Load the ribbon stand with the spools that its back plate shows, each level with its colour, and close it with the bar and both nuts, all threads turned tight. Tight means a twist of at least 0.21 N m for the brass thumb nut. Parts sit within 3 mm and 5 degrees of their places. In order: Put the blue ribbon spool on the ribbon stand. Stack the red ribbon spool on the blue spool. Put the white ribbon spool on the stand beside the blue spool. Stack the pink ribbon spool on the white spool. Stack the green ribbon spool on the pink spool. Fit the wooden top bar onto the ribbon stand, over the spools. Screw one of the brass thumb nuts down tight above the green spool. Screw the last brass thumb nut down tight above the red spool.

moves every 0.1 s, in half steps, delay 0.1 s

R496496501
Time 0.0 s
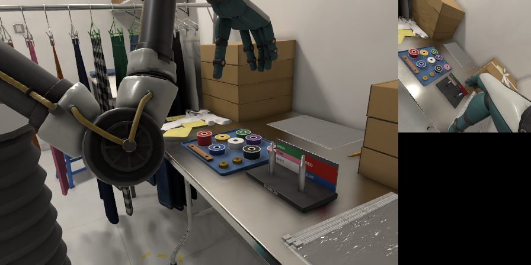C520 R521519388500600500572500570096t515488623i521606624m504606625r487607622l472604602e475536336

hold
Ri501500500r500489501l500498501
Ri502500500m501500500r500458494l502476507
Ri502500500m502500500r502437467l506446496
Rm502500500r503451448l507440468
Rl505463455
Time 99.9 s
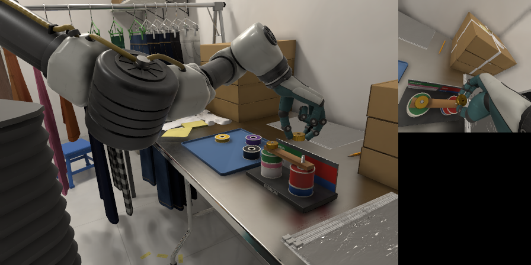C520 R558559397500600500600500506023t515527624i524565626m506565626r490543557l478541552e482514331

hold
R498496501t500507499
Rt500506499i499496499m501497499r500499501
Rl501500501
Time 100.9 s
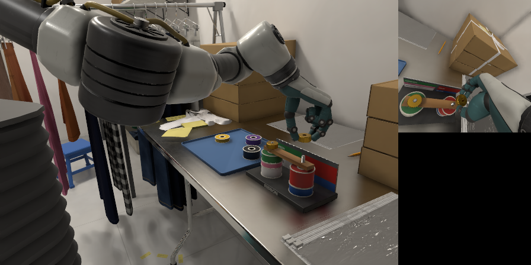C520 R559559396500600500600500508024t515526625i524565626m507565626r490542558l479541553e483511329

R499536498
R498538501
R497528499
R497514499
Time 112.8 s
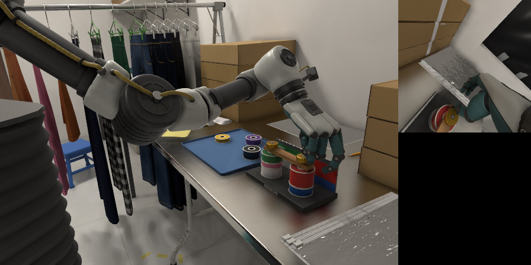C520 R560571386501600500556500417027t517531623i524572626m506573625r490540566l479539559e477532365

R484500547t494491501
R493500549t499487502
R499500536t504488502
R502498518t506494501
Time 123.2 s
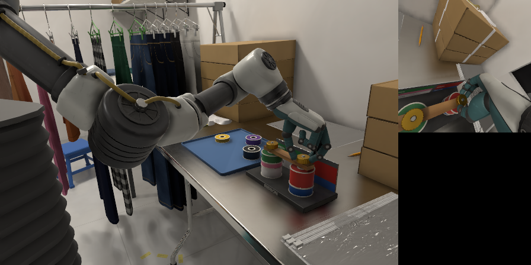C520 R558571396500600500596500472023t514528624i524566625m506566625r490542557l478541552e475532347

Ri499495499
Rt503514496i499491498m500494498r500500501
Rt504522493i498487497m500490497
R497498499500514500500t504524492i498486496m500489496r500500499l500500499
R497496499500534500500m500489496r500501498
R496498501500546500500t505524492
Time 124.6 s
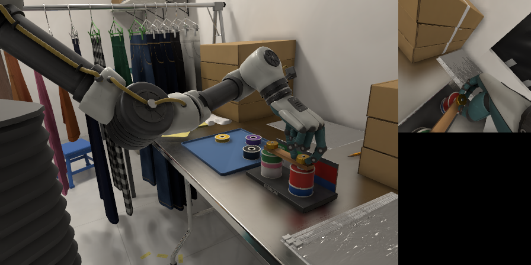C520 R558571396500600500569500428020t512529624i525565625m506564625r490543556l478541551e474534367

hold
R498496501500528500500
R498496501500556500500t511525491i497485495
R499496503500568500500
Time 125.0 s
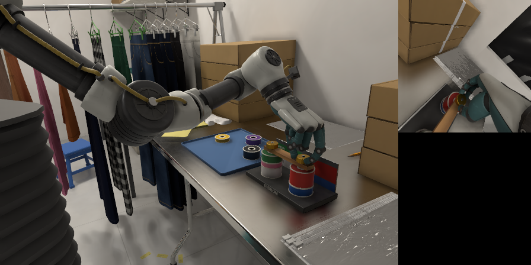C520 R558571396500600500555500416020t511529624i525565626m506564625r490543556l478541551e475532374

R498496501500564500500
R497496499498542501500t514525491
hold
hold
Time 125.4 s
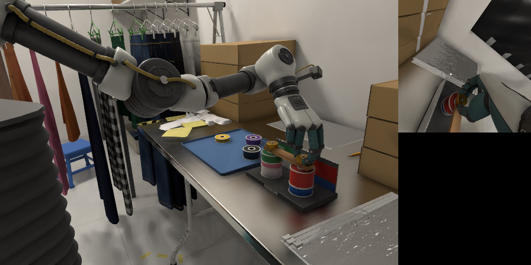C520 R559571396500600500528500404021t513529624i525564625m506566625r490543556l478541551e478525385

hold
Rt506513497i498493498m500494498
Rt499500500i499500500m500500501
Rt500498500i500502500m500502500
Rt500496500i500504500m500504500
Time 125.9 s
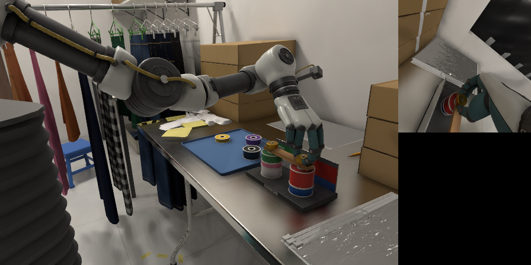C520 R558571396500600500527500404026t513526624i526567626m507567626r490543556l478541551e478525385

R497496499502502499500t501493499i500507499m500507499r500499502l500499501
R497496499t502494500i499507500m500505500r500500504l501498505
Rt502497500i499504500r500499504l501499504
Ri499501500l501498504
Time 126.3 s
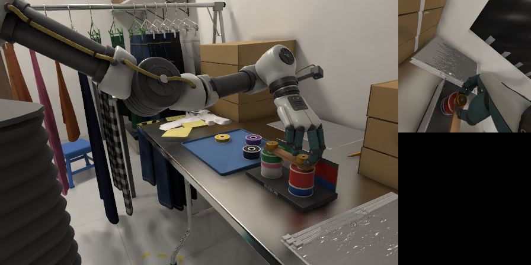C520 R558571396500600500527500404037t515521624i525573625m507573625r490542560l478540555e478525385

Ri499499500r500497504l501499504
Rr500498505
R497484499l500501503
R497464499l500500501
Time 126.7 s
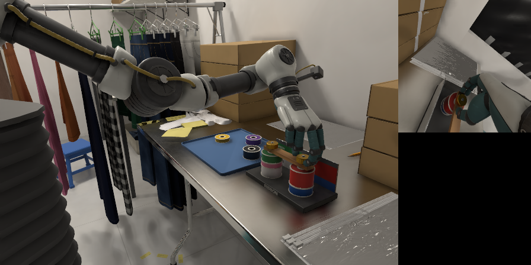C520 R558571396500600500527500404037t515521624i524572625m507573625r490540565l479539559e478525385

R496442499t500496500i500504500m500503500r500500501l500500501
R496426499
R496426499
R497438499
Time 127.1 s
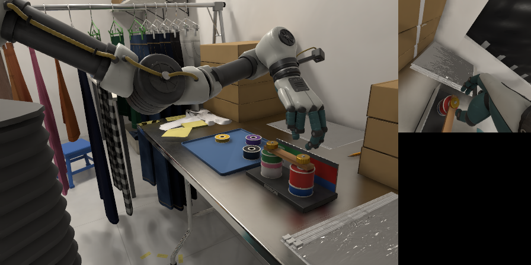C520 R558556396500600500527500404044t515517624i524576625m507576626r490540566l478539559e480523384

R497458499
R497478499
hold
hold
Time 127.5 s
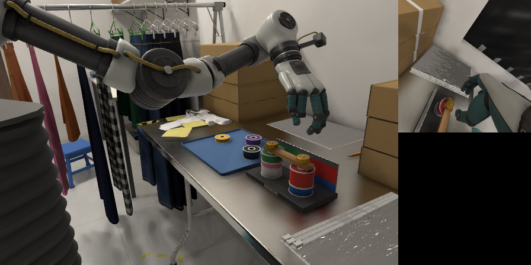C520 R558552396500600500527500404044t515517624i524576625m507576626r490540566l478539559e481521384

hold
hold
hold
hold
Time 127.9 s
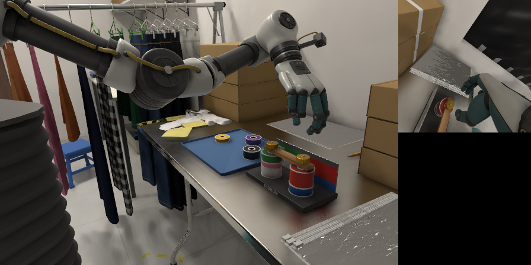C520 R558552396500600500527500404044t515517624i524576625m507576626r490540566l478539559e481521384

hold
hold
hold
hold
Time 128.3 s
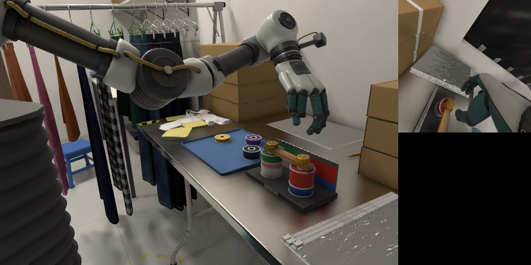C520 R558552396500600500527500404044t515517624i524576625m507576626r490540566l478539559e481521384

done
